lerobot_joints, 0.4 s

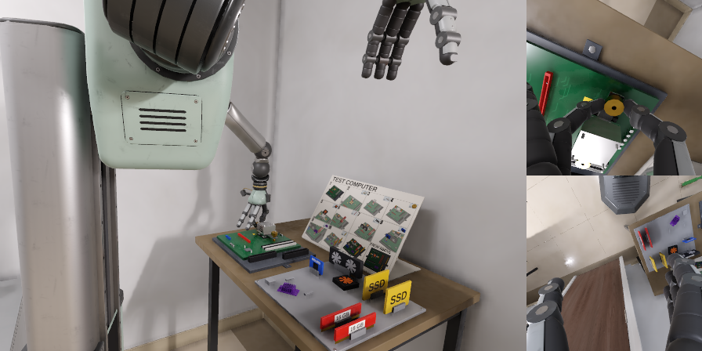R joints 157 31 -116 119 -74 54 82, 386 -142 573, 0 0 -100, 0 100 0, 126, tips 0 -75 145, 23 74 147, 0 74 147, -23 74 147. L joints 65 80 -109 67 -47 11 -57, 349 684 51, 1 0 -100, 76 65 0, 19, tips 0 19 145, 23 -99 132, 0 -18 145, -23 -98 133. Torso joints 902. Base. Camera 91 -561 482, 21 96 -18, 98 -20 5
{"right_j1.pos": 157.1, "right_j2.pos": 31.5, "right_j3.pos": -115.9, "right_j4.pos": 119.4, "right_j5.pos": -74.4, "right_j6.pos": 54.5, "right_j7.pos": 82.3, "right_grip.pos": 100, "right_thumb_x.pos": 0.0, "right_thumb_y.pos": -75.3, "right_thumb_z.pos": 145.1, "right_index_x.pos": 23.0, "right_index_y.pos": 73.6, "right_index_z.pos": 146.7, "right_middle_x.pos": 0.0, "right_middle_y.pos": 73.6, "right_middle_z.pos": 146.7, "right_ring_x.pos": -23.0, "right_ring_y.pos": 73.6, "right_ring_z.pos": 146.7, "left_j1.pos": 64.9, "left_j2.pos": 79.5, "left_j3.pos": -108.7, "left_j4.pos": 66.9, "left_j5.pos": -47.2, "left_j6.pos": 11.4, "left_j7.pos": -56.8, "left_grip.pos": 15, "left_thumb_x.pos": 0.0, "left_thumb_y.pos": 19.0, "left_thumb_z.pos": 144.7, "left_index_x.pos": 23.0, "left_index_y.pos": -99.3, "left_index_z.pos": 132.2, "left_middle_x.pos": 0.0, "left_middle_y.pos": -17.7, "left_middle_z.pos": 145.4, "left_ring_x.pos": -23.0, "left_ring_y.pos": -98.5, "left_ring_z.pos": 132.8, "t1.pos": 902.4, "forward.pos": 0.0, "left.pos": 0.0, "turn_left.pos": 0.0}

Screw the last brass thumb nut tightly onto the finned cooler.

{"right_j1.pos": 157.2, "right_j2.pos": 31.5, "right_j3.pos": -115.8, "right_j4.pos": 119.5, "right_j5.pos": -74.4, "right_j6.pos": 54.5, "right_j7.pos": 82.5, "right_grip.pos": 100, "right_thumb_x.pos": 0.0, "right_thumb_y.pos": -75.3, "right_thumb_z.pos": 145.1, "right_index_x.pos": 23.0, "right_index_y.pos": 73.6, "right_index_z.pos": 146.8, "right_middle_x.pos": 0.0, "right_middle_y.pos": 73.6, "right_middle_z.pos": 146.8, "right_ring_x.pos": -23.0, "right_ring_y.pos": 73.6, "right_ring_z.pos": 146.8, "left_j1.pos": 65.8, "left_j2.pos": 79.4, "left_j3.pos": -109.8, "left_j4.pos": 66.9, "left_j5.pos": -47.2, "left_j6.pos": 11.4, "left_j7.pos": -70.4, "left_grip.pos": 0, "left_thumb_x.pos": 0.0, "left_thumb_y.pos": -14.5, "left_thumb_z.pos": 125.3, "left_index_x.pos": 23.0, "left_index_y.pos": -90.3, "left_index_z.pos": 139.7, "left_middle_x.pos": 0.0, "left_middle_y.pos": 26.4, "left_middle_z.pos": 115.9, "left_ring_x.pos": -23.0, "left_ring_y.pos": -90.0, "left_ring_z.pos": 139.1, "t1.pos": 902.5, "forward.pos": 0.1, "left.pos": 0.2, "turn_left.pos": 0.0}
